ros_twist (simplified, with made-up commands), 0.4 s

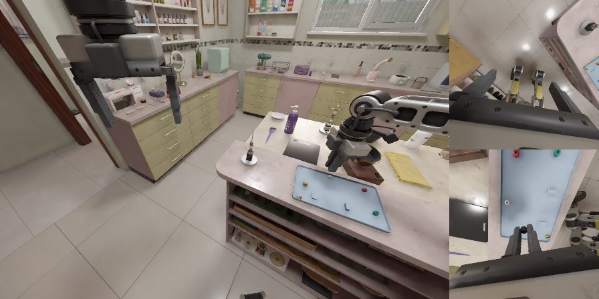R 431 -398 838, 0 -1 -100, -98 19 0, 13. L 388 110 1065, 0 0 -100, 0 -100 0, 110. Base. Camera 125 -9 1194, 77 -8 -64, -11 -99 0

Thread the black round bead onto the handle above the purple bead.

right_twist: {linear: {x: 0.121, y: 0.179, z: 0.081}, angular: {x: 0.00, y: 0.00, z: 0.00}}
right_gripper: {position: 0.009}
left_twist: {linear: {x: 0.000, y: 0.000, z: 0.000}, angular: {x: 0.00, y: 0.00, z: 0.00}}
left_gripper: {position: 0.110}
cmd_vel: {linear: {x: 0.000, y: 0.000}, angular: {z: 0.000}}
